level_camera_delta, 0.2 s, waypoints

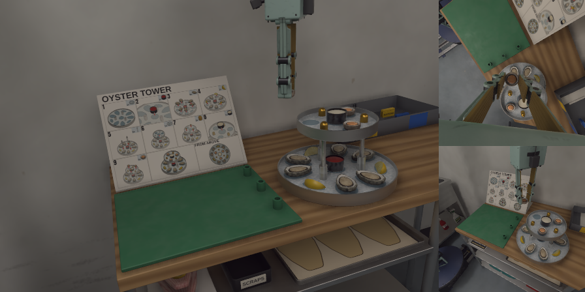R 152 221 899, -2 100 -1, 35 2 94, 40. Base. Camera 505, -3 38 92, 100 9 0

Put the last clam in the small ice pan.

R552526527501486497497 B500500500
